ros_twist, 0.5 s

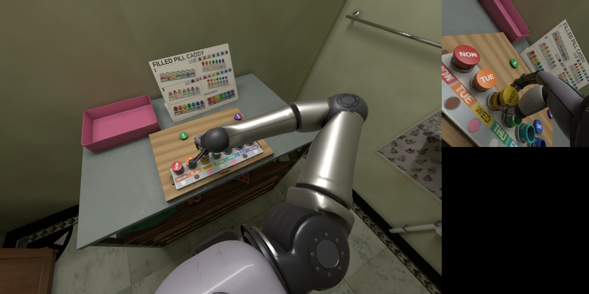R 434 -110 100, 0 0 -100, 100 9 0, 37, tips 13 14 104, 20 63 105, 6 64 105, -8 35 48. Base. Head -26 55. Camera 115 -33 591, 51 -25 -82, -44 -90 0

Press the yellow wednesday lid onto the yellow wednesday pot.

twist: {linear: {x: 0.000, y: 0.000, z: -0.006}, angular: {x: 0.00, y: 0.00, z: 0.00}}
gripper: {position: 0.022}
thumb: {thumb_x: 0.000, thumb_y: 0.000, thumb_z: 0.000}
index: {index_x: 0.000, index_y: 0.000, index_z: 0.000}
middle: {middle_x: 0.000, middle_y: 0.000, middle_z: 0.000}
ring: {ring_x: 0.000, ring_y: 0.000, ring_z: 0.000}
cmd_vel: {linear: {x: 0.000, y: 0.000}, angular: {z: 0.000}}
head: {pan: 0.00, tilt: 0.00}
